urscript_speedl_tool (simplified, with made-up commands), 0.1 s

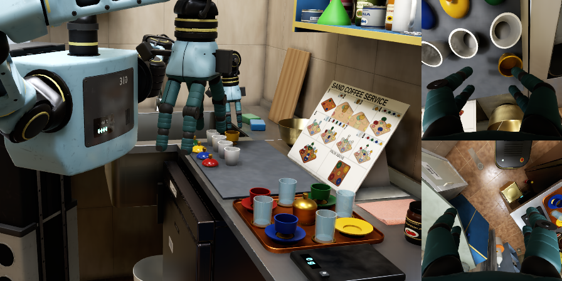R -19 191 733, 0 100 0, 37 0 93, 112, tips 19 -66 131, 19 66 131, -19 66 131, -19 -66 131. L 96 425 1791, 13 99 -2, 1 2 100, 63, tips 19 40 131, 19 -39 131, -19 -40 131, -19 40 131. Base. Camera 526, 1 27 96, 100 -3 0

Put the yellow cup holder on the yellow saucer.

right: speedl(in_tool([0.000, 0.000, 0.000, 0.00, 0.00, 0.00]), a=5)
right: rq_move(0)
right: set_thumb([0.000, 0.000, 0.000])
right: set_index([0.000, 0.000, 0.000])
right: set_middle([0.000, 0.000, 0.000])
right: set_ring([0.000, 0.000, 0.000])
left: speedl(in_tool([0.012, 0.071, 0.063, -0.03, 0.00, -0.08]), a=5)
left: rq_move(109)
left: set_thumb([0.000, 0.000, 0.000])
left: set_index([0.000, 0.000, 0.000])
left: set_middle([0.000, 0.000, 0.000])
left: set_ring([0.000, 0.000, 0.000])
set_base([0.000, 0.000, 0.00])
